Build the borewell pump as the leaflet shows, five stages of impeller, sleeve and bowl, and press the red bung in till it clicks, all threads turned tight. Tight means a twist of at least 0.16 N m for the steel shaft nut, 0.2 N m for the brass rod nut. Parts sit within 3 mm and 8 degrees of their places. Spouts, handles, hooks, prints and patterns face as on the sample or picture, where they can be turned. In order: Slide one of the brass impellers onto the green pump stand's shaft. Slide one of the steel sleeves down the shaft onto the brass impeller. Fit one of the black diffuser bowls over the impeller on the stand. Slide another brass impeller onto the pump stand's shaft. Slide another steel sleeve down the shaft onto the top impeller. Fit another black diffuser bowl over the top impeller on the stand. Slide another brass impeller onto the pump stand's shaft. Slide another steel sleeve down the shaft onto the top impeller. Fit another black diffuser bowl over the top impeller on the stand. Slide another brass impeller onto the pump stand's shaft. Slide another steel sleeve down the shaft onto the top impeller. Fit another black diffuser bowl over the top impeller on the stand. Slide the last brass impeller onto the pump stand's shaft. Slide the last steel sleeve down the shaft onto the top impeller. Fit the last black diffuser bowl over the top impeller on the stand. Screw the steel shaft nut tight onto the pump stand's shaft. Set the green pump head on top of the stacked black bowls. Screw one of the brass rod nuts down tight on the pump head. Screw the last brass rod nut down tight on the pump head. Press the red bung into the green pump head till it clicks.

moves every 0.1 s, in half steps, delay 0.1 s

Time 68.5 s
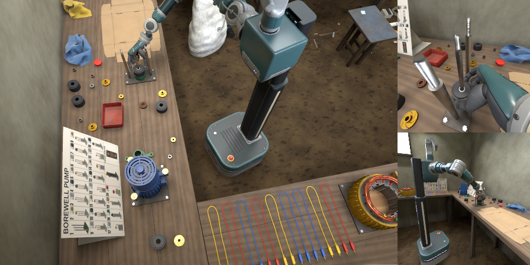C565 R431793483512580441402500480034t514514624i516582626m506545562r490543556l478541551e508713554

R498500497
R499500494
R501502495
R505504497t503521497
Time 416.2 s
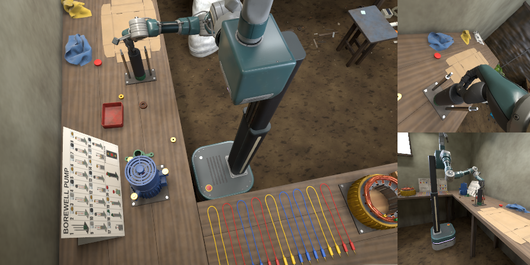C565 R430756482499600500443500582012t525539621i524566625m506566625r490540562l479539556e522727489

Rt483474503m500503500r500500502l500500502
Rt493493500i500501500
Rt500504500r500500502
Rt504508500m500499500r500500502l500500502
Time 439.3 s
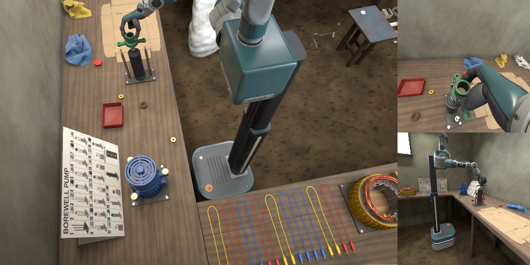C565 R430743487485590459406500534032t514523624i524570625m506571625r490543556l478542551e543696510

R508502481500508500500
R508504479500510500500
R508506479500510500500e504506495
R505506485
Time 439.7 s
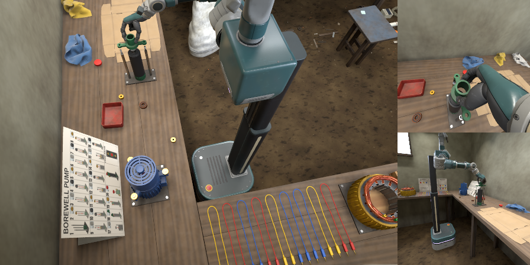C565 R431744483483590460408500540032t514523624i524570625m506571625r490543556l478542551e544699509

R504510491500504500500
R502510496
R502510499
R502508499
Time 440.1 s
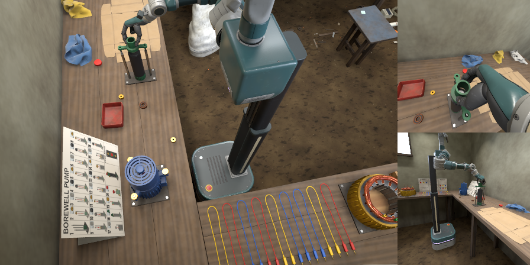C565 R431747482482590460409500542032t514523624i524570625m506571625r490543556l478542551e544700508

R503506498
R503506498
hold
hold
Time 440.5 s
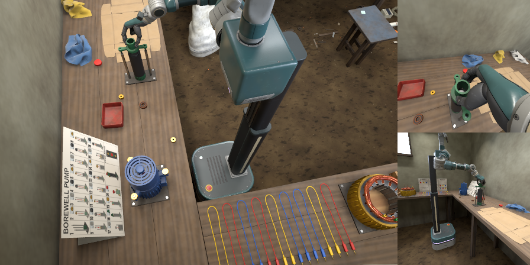C565 R431748482482590460409500542032t515523624i524570625m506571625r490543556l478542551e544700508

hold
R504496500
R504492500
R505492497
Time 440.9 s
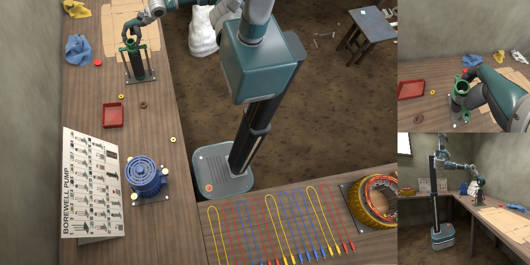C565 R431748482482590460409501542032t516523624i524570625m506570625r490543556l478542551e544700508

hold
R503496498
R503498501
R502498503
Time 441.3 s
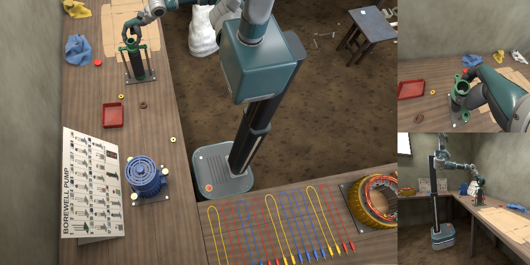C565 R431747482482590460409500542032t515523624i524570625m506570625r490543556l478542551e544700508

R502498503
R503498501
R503500498
R503504498
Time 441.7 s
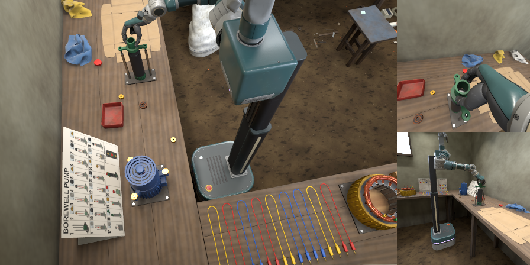C565 R431747482482590460409500542032t515523624i524570625m506571625r490543556l478542551e544700509

R503508498
hold
hold
R504504500
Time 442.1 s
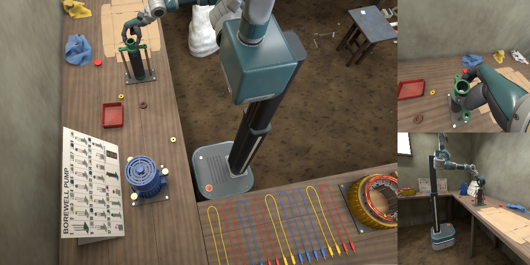C565 R431748482482590460409500542032t516523624i524570625m506570625r490543556l478542551e544700508

hold
hold
R504498500
R504494500
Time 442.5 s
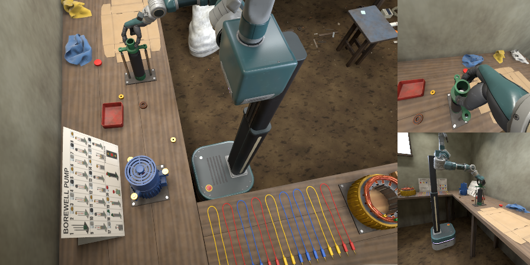C565 R431748482482590460409500542032t516523624i524570625m506570625r490543556l478542551e544700508

R504486500
R504480500501498502500t500527491i498484495m500486495
R502476503501496502500
R501478509501494502500
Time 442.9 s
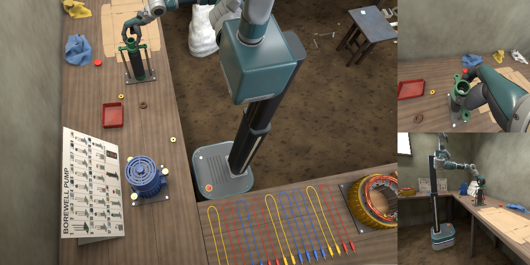C565 R431746483482590460409500541032t514523624i524570625m506571625r490543556l478542551e544699509

R497484514500492500500
R496488516500490500500t505528492i498486496e493478511
R497492514500492500500e492480510
R499494510
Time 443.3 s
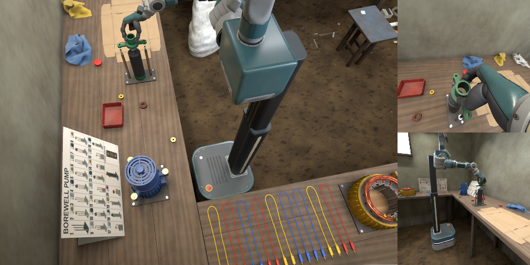C565 R430744486485590459407500536032t513523624i524569625m507571625r490543556l478542551e543695511

R499494503499498503500
hold
hold
Rt506528491m499486495
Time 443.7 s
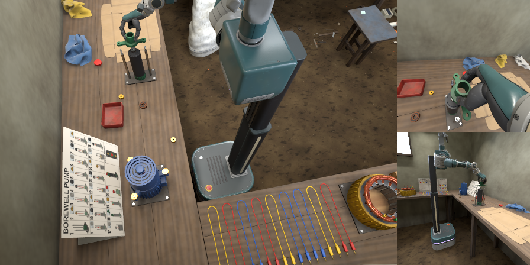C565 R430743487484590459406499534032t513523624i524569625m507570625r490543556l478542551e543695511

hold
hold
R504498495502506499500
R505500490502512499500
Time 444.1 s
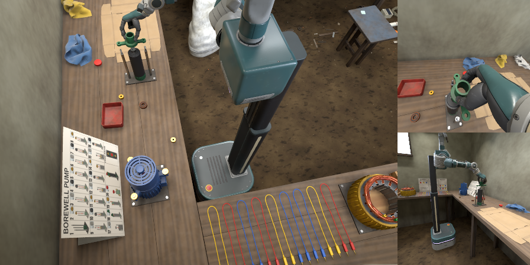C565 R430743487484590459406500535032t515523624i524569625m506570625r490543556l478542551e543695511

R508502481500520500500
R509502476500526500500
R508504479500524500500
R506506483500518500500
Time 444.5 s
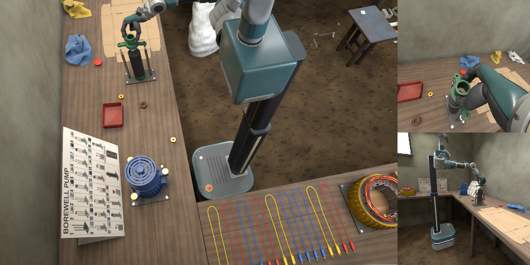C565 R431744483479590462413500548032t515523624i524569625m506570625r490543556l478542551e545701508

R504510491e500508496
R502510496e498500501
R502510499e499496503
R503508498
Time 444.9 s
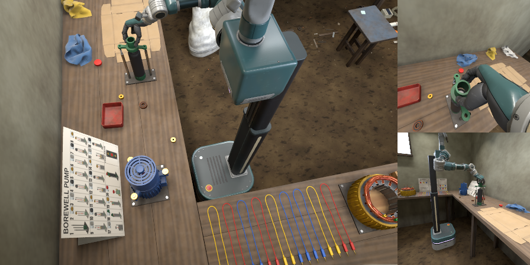C565 R431747482477590463415500553032t515523624i524569625m506570625r490543556l478542551e545702507

R503506498
hold
R501500497t502528491
R501500497
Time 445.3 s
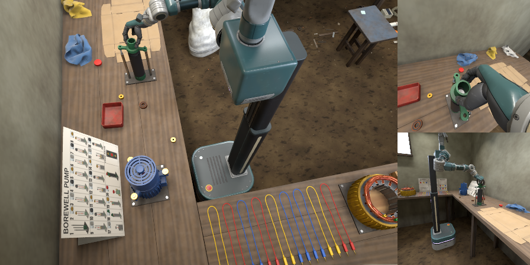C565 R431748482476590463415500553032t516523624i524569625m506570625r490543556l478542551e545703507

hold
hold
R502502499
R502506499
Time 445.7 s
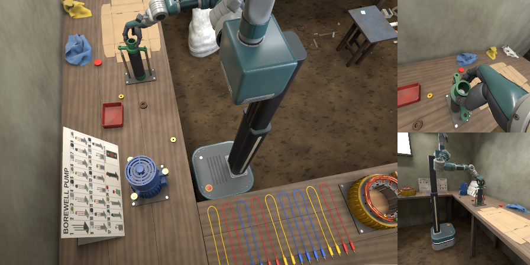C565 R431748482476590463415500553032t515523624i524569625m506570625r490543556l478542551e545703507

R502512499
R501516497
R500518496
R501520497
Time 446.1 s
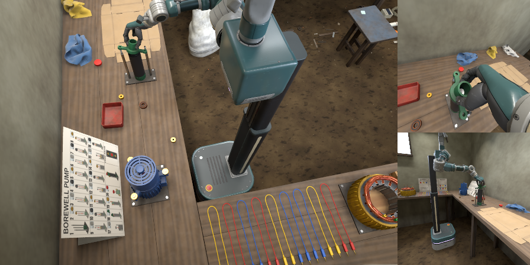C565 R431750482476590463415499553032t515522624i524568624m506570625r490543556l478542551e545704506

R501522497
R501526497
R499526498
R501526497t502530491i498489497m499489497
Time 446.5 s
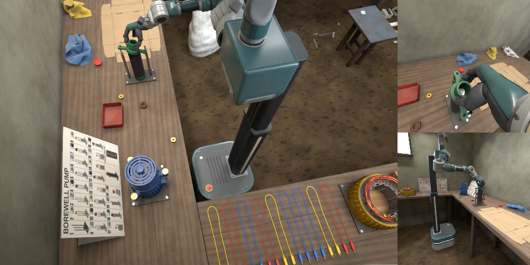C565 R431751482475589463415498553031t516521624i524567624m506569623r490543556l478542551e545704506

hold
hold
R503520498
R503514498
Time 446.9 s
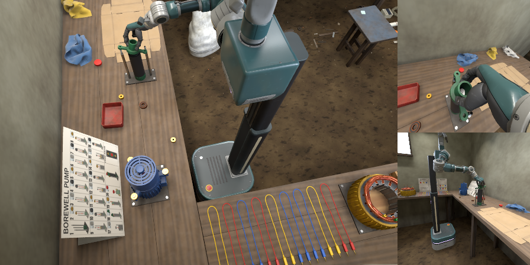C565 R431752482475589463415498553031t517521624i523567624m506568623r490543556l478542551e545704506

R502506496
R502496496
R502486496
R501476495
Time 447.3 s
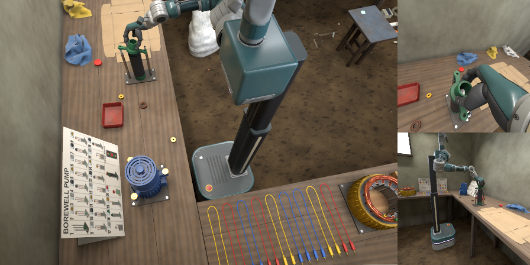C565 R431751482476590463415500553031t516523624i523568625m505569624r490543556l478542551e545704506

R500468496t502528491i499487496m500486495
R501468497e496482509
R501474502500494500500
R500478507500488500500
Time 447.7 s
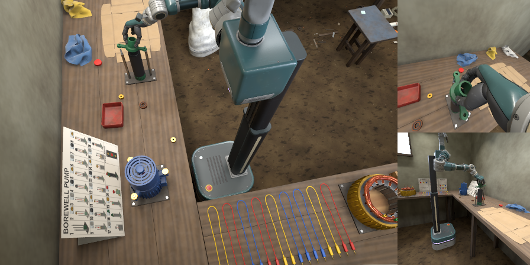C565 R431746482477590463415500553031t516523624i524568625m506570624r490543556l478542551e545701508

R498484515500480500500
R495490519500474500500e491472512
R496492516500476500500e492488507
R497492511499482503500e494500501
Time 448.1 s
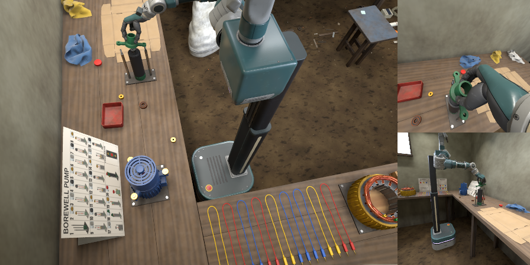C565 R430744486483590460408500539031t515523624i524568625m506570624r490543556l478542551e543696510

Re497502499
R502494499
Rt504528492i498487497
hold
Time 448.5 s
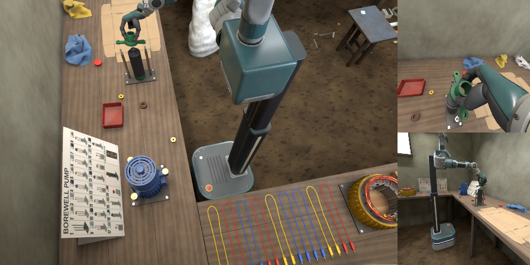C565 R430743487485590459406500534031t515523624i524568625m506570624r490543556l478542551e543696510

hold
R502498499503500498500
R502496496507500496500
R501496495510500494500
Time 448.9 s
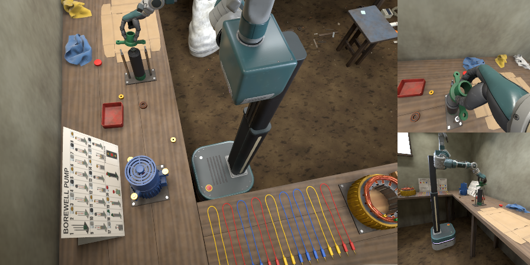C565 R430743487485590460406500534031t517523625i524569625m506570624r490543556l478542551e543696510

R500498493513502494500
R500498493515502493500
R500498493516502492500
R501496495516502492500
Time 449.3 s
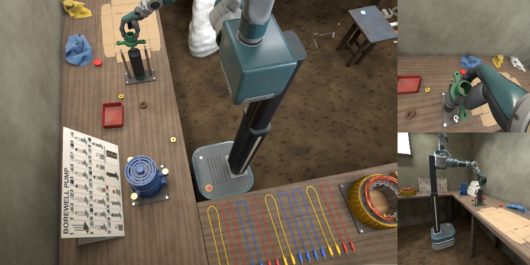C565 R430744486489594468406501535031t517523625i524569625m506570624r490543556l478542551e539694512

R501496495515502491500
R500498493515502491500
R500498493515500493500
R501496495511500496500
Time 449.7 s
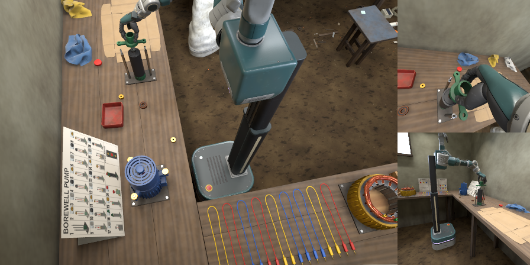C565 R430744486495598480407503537031t517523625i524569625m506570624r490543556l478542551e534690513

R502496496507500496500
R501496497503500498500
hold
hold
